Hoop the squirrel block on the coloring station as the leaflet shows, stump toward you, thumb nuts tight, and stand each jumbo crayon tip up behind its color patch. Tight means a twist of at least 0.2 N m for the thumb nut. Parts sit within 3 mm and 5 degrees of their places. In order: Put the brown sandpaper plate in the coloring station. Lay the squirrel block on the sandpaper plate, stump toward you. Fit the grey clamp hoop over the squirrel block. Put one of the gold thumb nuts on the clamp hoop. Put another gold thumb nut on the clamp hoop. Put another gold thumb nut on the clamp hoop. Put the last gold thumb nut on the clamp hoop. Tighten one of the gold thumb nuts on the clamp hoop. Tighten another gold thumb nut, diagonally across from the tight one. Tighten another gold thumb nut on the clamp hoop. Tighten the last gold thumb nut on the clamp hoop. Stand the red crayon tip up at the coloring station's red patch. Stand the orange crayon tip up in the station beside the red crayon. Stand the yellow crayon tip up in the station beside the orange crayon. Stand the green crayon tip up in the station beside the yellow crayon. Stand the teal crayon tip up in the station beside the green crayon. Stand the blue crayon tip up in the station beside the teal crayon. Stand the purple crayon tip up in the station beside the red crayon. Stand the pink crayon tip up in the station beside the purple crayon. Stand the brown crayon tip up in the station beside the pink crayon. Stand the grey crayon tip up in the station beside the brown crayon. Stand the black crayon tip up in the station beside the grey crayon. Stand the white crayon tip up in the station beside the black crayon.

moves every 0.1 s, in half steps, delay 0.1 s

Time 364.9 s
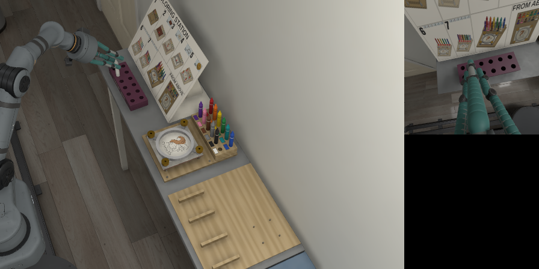C553 R438836579562572532572465440025e372777500

R500498500
R500500502500500500487
hold
R500500500
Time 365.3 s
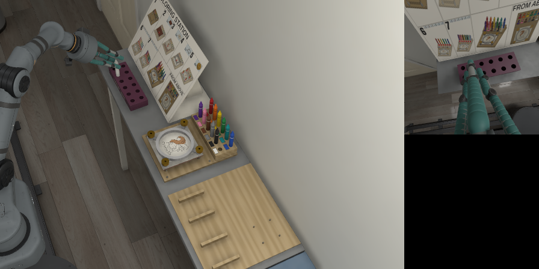C553 R437836579562572532572465440020e372777500

hold
hold
R500500500500500500494
R500496500
R500482500
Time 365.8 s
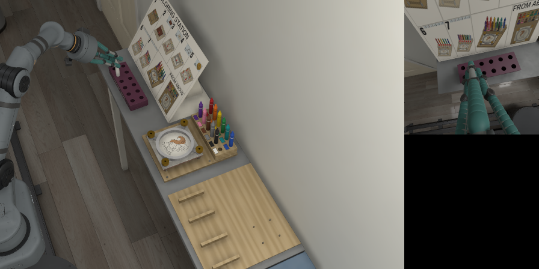C553 R437836579562572532572465440017e372777500

R500464498
R506454494
R518452487
R543462468
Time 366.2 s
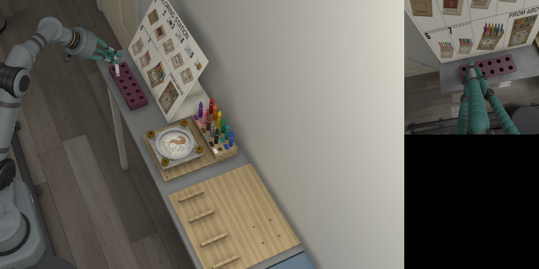C553 R438829579562571532572465440017e372776499

R564472448
R578480431
R577484423500502502500
R577488419e526478451
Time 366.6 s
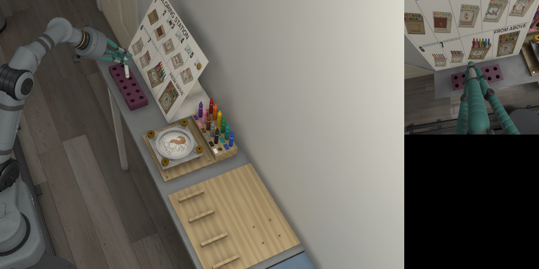C553 R452822566562571532572465440017e380768488

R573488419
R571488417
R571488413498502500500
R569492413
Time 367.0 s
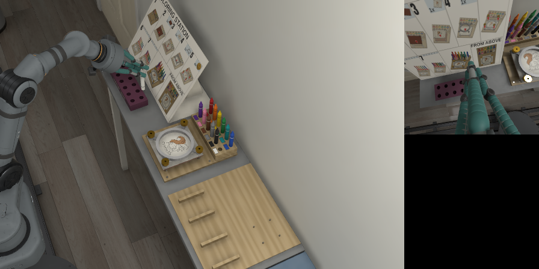C553 R466820551562572532571465439017e384765480

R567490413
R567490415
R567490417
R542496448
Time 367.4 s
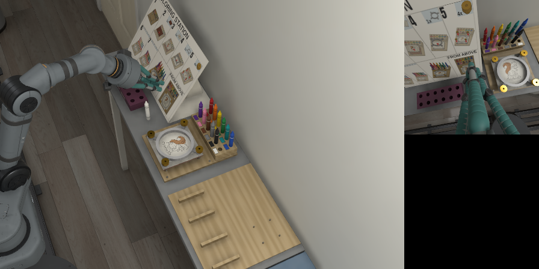C553 R481817532562572531571465439011e390761470

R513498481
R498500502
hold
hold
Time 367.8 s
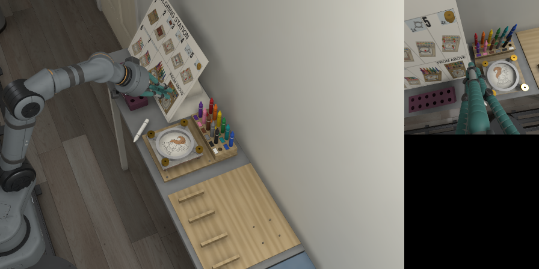C553 R486817525562572531571465439011e392760467

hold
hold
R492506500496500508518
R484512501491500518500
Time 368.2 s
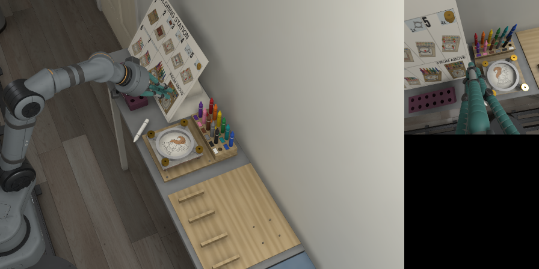C553 R486817525562573531571466439011e393760468

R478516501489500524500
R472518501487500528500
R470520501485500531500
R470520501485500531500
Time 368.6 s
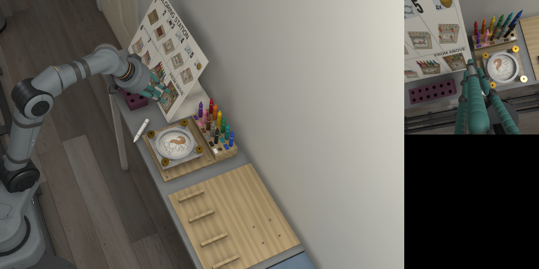C553 R481820525547585524577474441029e402763472

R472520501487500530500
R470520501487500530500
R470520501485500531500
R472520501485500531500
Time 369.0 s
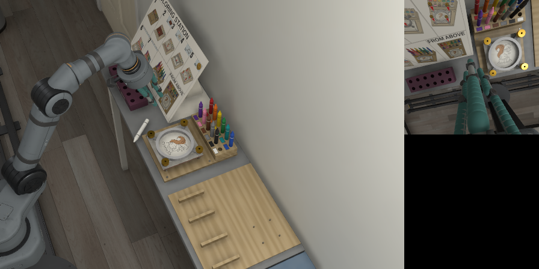C553 R475824525529594515581484443029e410767476

R476516501489500526500
R480512501491500520500
R486508501494500512500
hold
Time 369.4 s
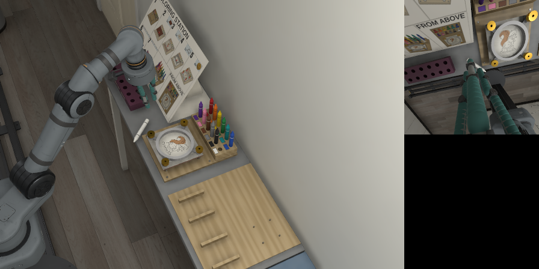C553 R470827525511599507583494444029e423776482

hold
hold
hold
hold
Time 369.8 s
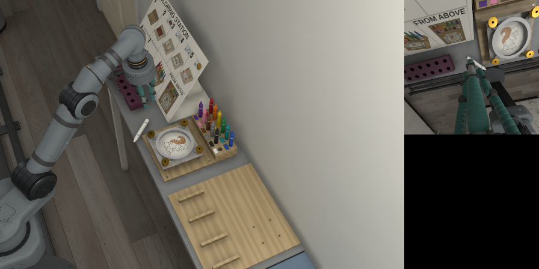C553 R469827525509599506583496444029e424778483

R502500500
R502500498
hold
hold
hold
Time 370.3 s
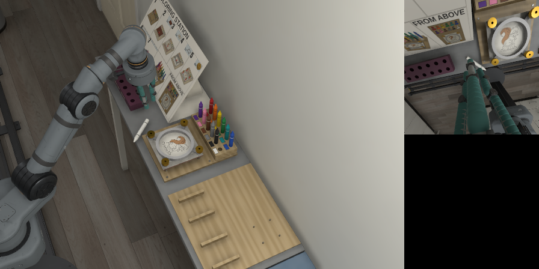C553 R469827525509599506583496444029e425778483

hold
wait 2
R496502490506510500496
R489506480512522498500
R479514471520536497500
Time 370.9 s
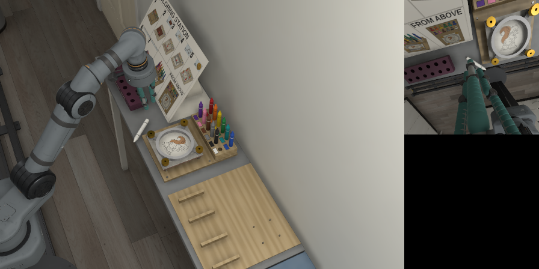C553 R469828524509599508580497440025e423775481

R475524469526548497500
R475534465534560499500
R473538461542572502500
R470542455548580510500
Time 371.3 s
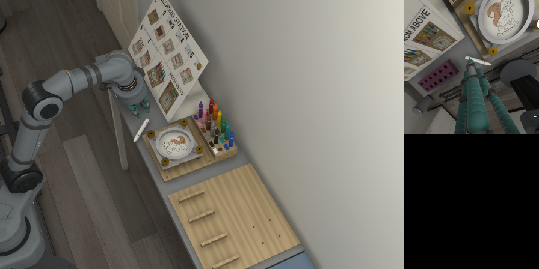C553 R464834517517595525551513415025e404763469

R470542455553580514500e418480453
R474544457551570516500
R478544459543558518500
R489542466533544517500
